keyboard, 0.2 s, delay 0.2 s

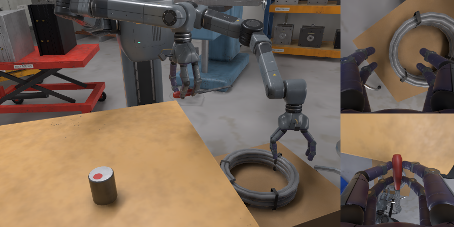R 37 414 969, 2 99 -10, -44 10 89, 17, tips 22 -18 175, 22 19 175, -22 17 174, -22 -17 174. L 462 702 968, 2 98 -22, -97 7 23, 110, tips 22 65 176, 22 -65 176, -22 -65 176, -22 64 176. Camera 1276, -2 46 89, 100 4 0

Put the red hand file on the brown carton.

R> d22 f24 w37 k1 e1 x15 L> d8 f15 s2 k1 e1
